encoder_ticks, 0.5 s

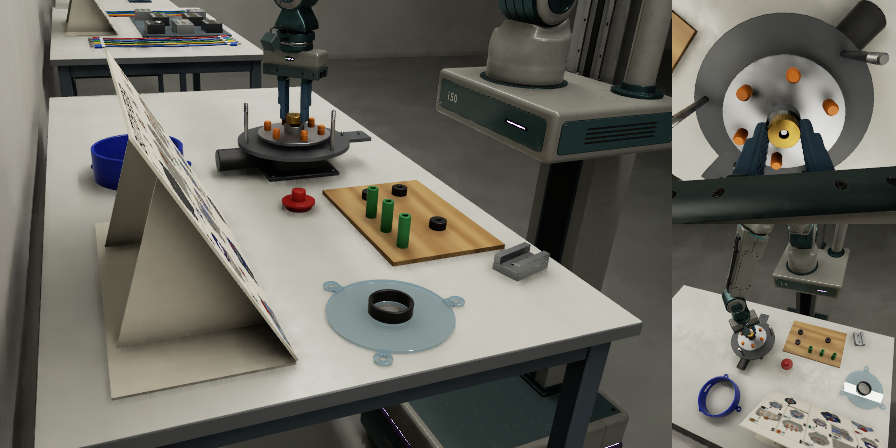R joints -5 39 -28 118 35 31 87, 480 -131 107, 0 0 -100, 71 -71 0, 30. Torso joints 611. Base. Camera 898 981 431, -38 -82 -42, -91 40 4
1987,2495,1731,3392,2449,2400,3037,30,611,0,0,2048

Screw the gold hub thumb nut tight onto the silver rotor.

1981,2497,1730,3393,2444,2395,3037,46,611,0,0,2047
